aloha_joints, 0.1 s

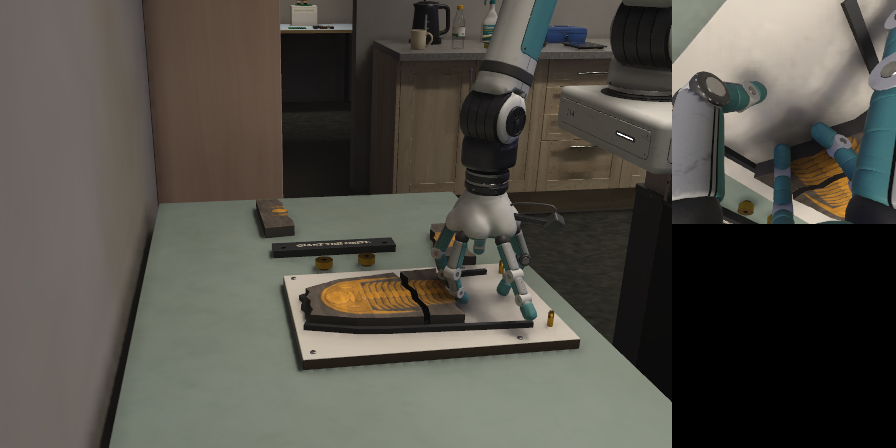R joints -32 34 123 -1 22 35, 419 222 886, 1 -1 -100, 100 -4 1, 57, tips 0 -38 147, 111 -36 131, 22 27 146, -23 28 146, -113 -37 129. Torso joints 762. Base. Camera 778 1144 1332, -15 -93 -34, -99 16 1
[-0.555, 0.601, 2.153, -0.018, 0.384, 0.610, 0.36, 0.000, -0.038, 0.147, 0.111, -0.036, 0.131, 0.022, 0.027, 0.146, -0.023, 0.028, 0.146, -0.113, -0.037, 0.129, 0.762, 0.000, 0.000, 0.000]

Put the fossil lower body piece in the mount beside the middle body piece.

[-0.545, 0.613, 2.129, -0.017, 0.397, 0.598, 0.39, 0.000, -0.038, 0.146, 0.113, -0.037, 0.129, 0.022, 0.033, 0.148, -0.022, 0.032, 0.148, -0.112, -0.036, 0.130, 0.762, 0.000, 0.000, 0.000]
